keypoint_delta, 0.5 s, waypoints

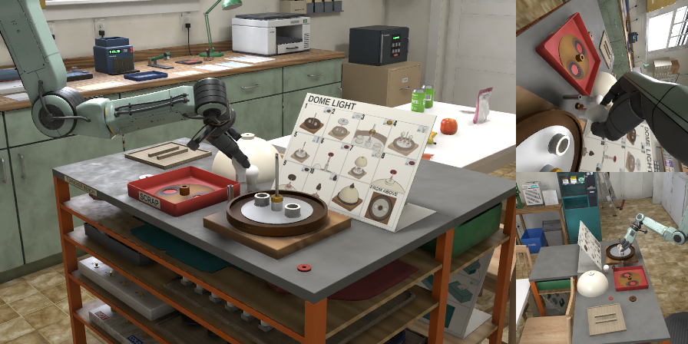R -53 456 1479, 54 79 30, -47 -1 88, 24, tips 19 27 149, 20 85 150, 8 54 76, -13 52 67. Base. Camera 606, 0 31 95, 100 1 0

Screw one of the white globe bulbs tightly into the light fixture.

R548509461499499491521500468t501513497i501488498m500500500r500500500 B500500500
